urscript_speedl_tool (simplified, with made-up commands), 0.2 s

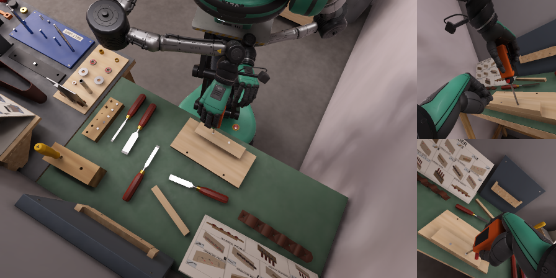R 55 730 321, 0 99 -12, -48 -11 -87, 36, tips 8 16 123, 21 65 126, 4 68 126, -13 63 122, -28 61 109. L 126 788 412, -25 69 -68, -21 64 74, 0, tips 13 -49 121, 22 -49 125, 3 -49 124, -13 -51 122, -28 -53 110. Base. Camera 1732, 3 94 33, 100 -4 0

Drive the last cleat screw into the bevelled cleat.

right: speedl(in_tool([0.000, 0.000, 0.000, 0.00, 0.00, 0.00]), a=5)
right: rq_move(200)
right: set_thumb([0.000, 0.000, 0.000])
right: set_index([0.000, 0.000, 0.000])
right: set_middle([0.000, 0.000, 0.000])
right: set_ring([0.000, 0.000, 0.000])
right: set_little([0.000, 0.000, 0.000])
left: speedl(in_tool([0.000, 0.000, 0.000, 0.00, 0.00, 0.00]), a=5)
left: rq_move(255)
left: set_thumb([0.000, 0.000, 0.000])
left: set_index([0.000, 0.000, 0.000])
left: set_middle([0.000, 0.000, 0.000])
left: set_ring([0.000, 0.000, 0.000])
left: set_little([0.000, 0.000, 0.000])
set_base([0.000, 0.000, 0.00])
